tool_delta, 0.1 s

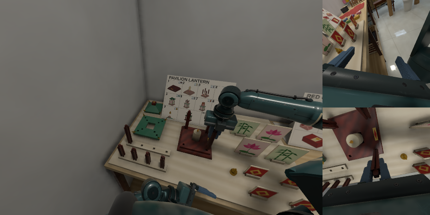R 236 428 344, 0 100 0, 96 0 -28, 18. L 154 532 93, 90 39 -21, -41 55 -73, 110. Base. Camera 590, 0 62 79, 100 0 0

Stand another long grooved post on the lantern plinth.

R500500502500500500482
